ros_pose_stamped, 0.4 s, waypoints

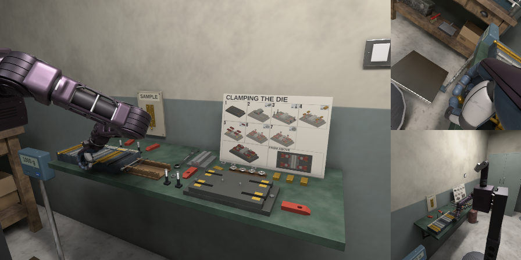R 311 -26 36, -20 2 -98, 10 99 0, 0, tips 15 31 91, 16 48 92, 5 36 62, -8 34 55, -17 33 50. Base. Camera -344 -832 469, 87 40 -29, 40 -92 -5
pose: {position: {x: 0.3112, y: -0.0263, z: 0.0363}, orientation: {x: -0.050, y: -0.994, z: -0.005, w: 0.101}}
gripper: {position: 0.0000}
thumb: {thumb_x: 0.0148, thumb_y: 0.0311, thumb_z: 0.0908}
index: {index_x: 0.0158, index_y: 0.0476, index_z: 0.0922}
middle: {middle_x: 0.0052, middle_y: 0.0364, middle_z: 0.0620}
ring: {ring_x: -0.0081, ring_y: 0.0340, ring_z: 0.0552}
little: {little_x: -0.0175, little_y: 0.0332, little_z: 0.0500}
base: {forward: 0.0000, left: 0.0000, turn_left: 0.000}

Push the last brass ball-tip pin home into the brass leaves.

pose: {position: {x: 0.3473, y: -0.0302, z: 0.0360}, orientation: {x: -0.050, y: -0.994, z: -0.005, w: 0.100}}
thumb: {thumb_x: 0.0147, thumb_y: 0.0312, thumb_z: 0.0908}
index: {index_x: 0.0158, index_y: 0.0475, index_z: 0.0922}
middle: {middle_x: 0.0052, middle_y: 0.0365, middle_z: 0.0614}
ring: {ring_x: -0.0084, ring_y: 0.0340, ring_z: 0.0546}
little: {little_x: -0.0173, little_y: 0.0332, little_z: 0.0502}
base: {forward: 0.0000, left: -0.0002, turn_left: 0.000}
